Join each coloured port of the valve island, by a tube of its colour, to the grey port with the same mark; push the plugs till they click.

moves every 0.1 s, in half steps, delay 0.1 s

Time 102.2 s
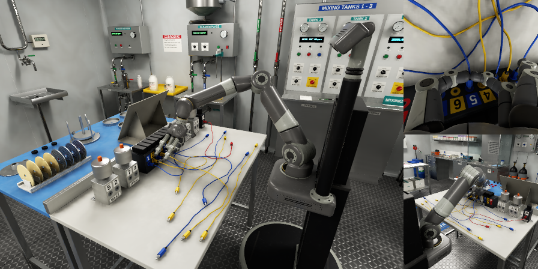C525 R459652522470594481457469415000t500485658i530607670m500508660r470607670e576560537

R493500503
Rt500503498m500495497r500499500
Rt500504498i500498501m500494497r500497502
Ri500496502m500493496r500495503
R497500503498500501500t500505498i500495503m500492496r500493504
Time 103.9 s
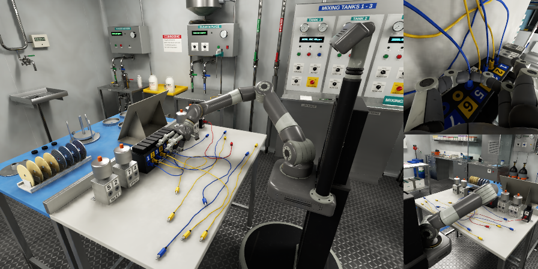C525 R458652522448566445470426440000t500485658i530595676m500508660r470595676e589580565

R489500509
R485500511
R481500512501502502500
R480498515
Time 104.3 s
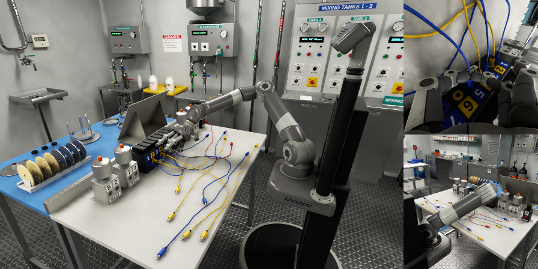C525 R457652522446565447468426441000t500485658i530595676m500508661r470595676e589579564

hold
hold
R492500506
R496500502t500502498i500507496m500497497r500508496
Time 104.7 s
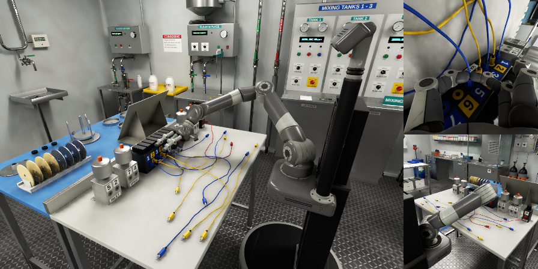C525 R456652523445565447468425442000t500485658i530595676m500508660r470595676e588580564

R498500501t500495500i500517491m500507499r500520489
R501498502t500491500i500527482m500514500r500522487
R507490506t500490501m500515501r500520487
R515480509t500491501i500513489m500510500r500513490
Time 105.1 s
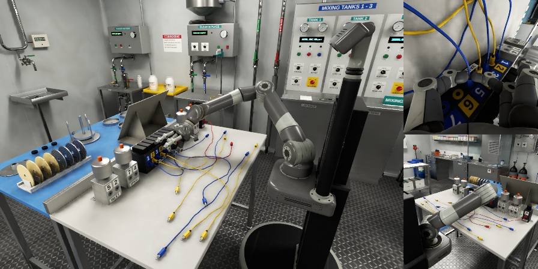C525 R456652523444565448468425442008t500482657i530611668m500513659r470611667e589579564

R526458500502496499500t500496500m500504500r500508493
R532440488504492500500t500499500
R531436465510484504500
R525440446513476505500
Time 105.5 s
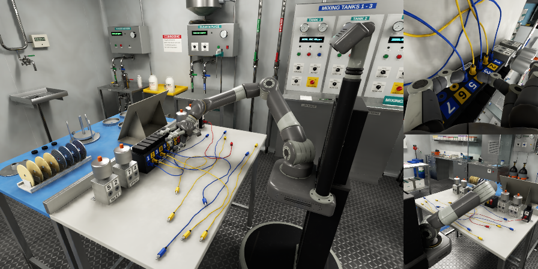C525 R461643523445565448470426439025t500475658i530624657m500523660r470624658e595574562

R518452436516470506500
R513464434516468506500
R510474433516468506500
R510478431517468508500
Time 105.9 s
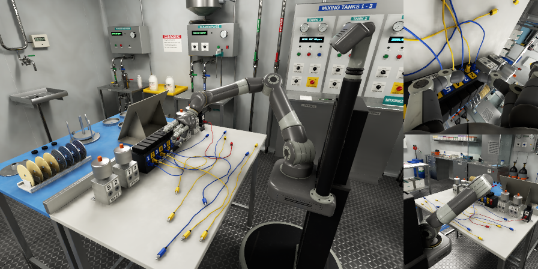C525 R466632509453569445488433426025t500475658i530624657m500523660r470625657e595568557

R511480428517470508500
R510484426516470506500
R508490427516468506500
R506492428517468508500
